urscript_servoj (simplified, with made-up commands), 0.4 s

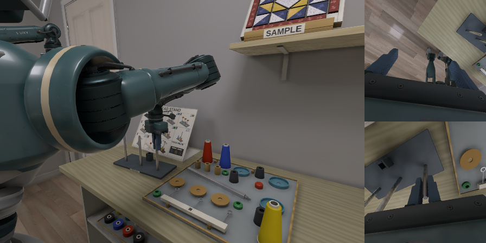R joints 104 33 -119 93 -79 68 87, 494 -165 931, 1 0 -100, -54 -84 -1, 12. L joints 136 41 -118 72 -60 104 -154, 495 308 1231, 0 0 -100, 0 -100 0, 110. Torso joints 411. Base. Camera -224 -430 1217, 96 20 -22, 20 -98 -1
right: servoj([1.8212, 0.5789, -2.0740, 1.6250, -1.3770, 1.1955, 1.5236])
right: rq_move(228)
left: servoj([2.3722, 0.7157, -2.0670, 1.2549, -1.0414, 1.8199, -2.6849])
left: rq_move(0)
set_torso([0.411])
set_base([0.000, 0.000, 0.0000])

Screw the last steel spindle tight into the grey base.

right: servoj([1.8435, 0.5762, -2.1102, 1.6306, -1.3436, 1.1658, 2.4188])
right: rq_move(255)
left: servoj([2.3719, 0.7166, -2.0673, 1.2563, -1.0417, 1.8195, -2.6841])
set_base([0.000, 0.000, 0.0001])
